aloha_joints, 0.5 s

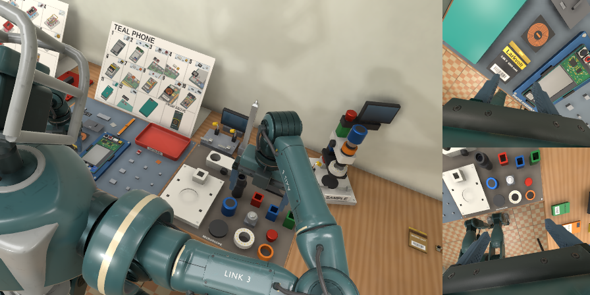R joints 5 105 17 122 -65 100 -144, 309 -368 1052, 0 0 -100, 0 -100 0, 110. L joints 92 64 -108 125 -98 76 -87, 355 250 830, 0 -1 -100, 52 -86 0, 65. Torso joints 338. Base. Camera -194 -404 1675, 68 19 -71, 40 -91 14
[1.612, 1.119, -1.892, 2.188, -1.719, 1.324, -1.516, 0.59, 0.089, 1.831, 0.301, 2.136, -1.136, 1.746, -2.509, 1.00, 0.338, 0.000, 0.000, 0.000]

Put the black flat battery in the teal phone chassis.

[1.621, 1.191, -1.913, 2.153, -1.718, 1.312, -2.178, 0.59, 0.089, 1.829, 0.300, 2.138, -1.138, 1.746, -2.509, 1.00, 0.339, 0.000, 0.000, 0.000]
